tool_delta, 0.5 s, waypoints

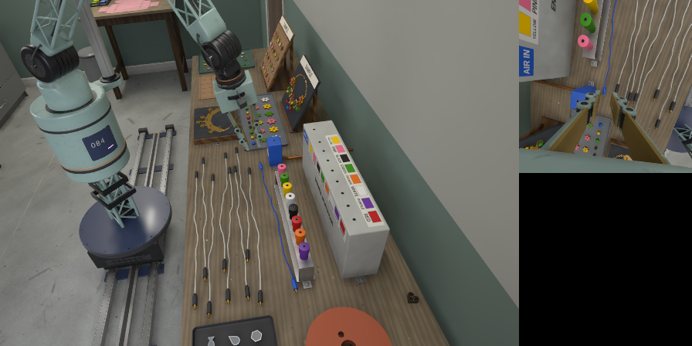R -74 706 965, 17 98 6, -97 18 -17, 27. Camera 844, -4 66 75, 100 7 0

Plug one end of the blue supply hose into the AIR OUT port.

R497497614500500500500
